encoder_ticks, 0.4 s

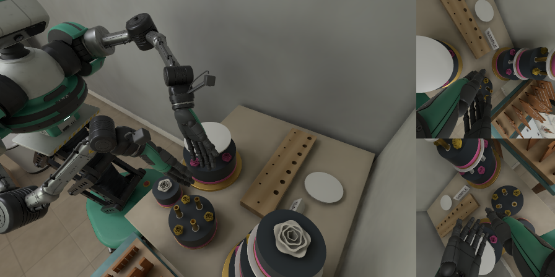R joints 58 26 -33 97 54 -85 133, 613 -48 251, 30 88 -36, 32 -45 -83, 28, tips 56 104 74, 27 141 100, 4 153 102, -18 145 98, -39 121 88. L joints 109 16 -104 65 118 -48 117, 643 -101 269, 2 -94 -34, -42 -32 85, 29, tips 55 -104 74, 26 -143 97, 4 -154 102, -18 -145 97, -40 -123 85. Torso joints 221. Base. Camera 852 -369 678, -32 62 -71, 93 35 -11
2708,2345,1672,3147,2668,1076,3557,28,56,104,74,27,141,100,4,153,102,-18,145,98,-39,121,88,3291,2227,867,2788,3387,1499,3379,29,55,-104,74,26,-143,97,4,-154,102,-18,-145,97,-40,-123,85,221,0,0,2048

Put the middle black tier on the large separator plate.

2669,2390,1707,3162,2679,1093,3545,28,56,104,74,26,143,97,4,153,102,-18,145,98,-40,123,85,3174,2162,879,2687,3375,1538,3274,29,55,-104,75,26,-143,97,4,-153,102,-18,-145,98,-40,-123,85,222,0,0,2048
